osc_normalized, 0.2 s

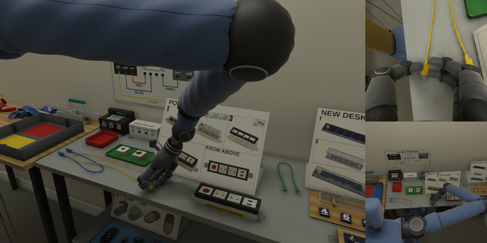R 473 -412 14, -12 48 -87, 95 -20 -24, 10, tips 0 -18 160, 15 15 160, -15 15 160. Base. Camera -196 -862 593, 84 39 -38, 42 -91 0

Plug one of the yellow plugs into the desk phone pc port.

[-0.009, 0.000, -0.005, -0.078, -0.061, -0.013, 0.88, 0.000, 0.000, 0.000, 0.000, 0.000, 0.000, 0.000, 0.000, 0.000, 0.000, 0.000, 0.000]
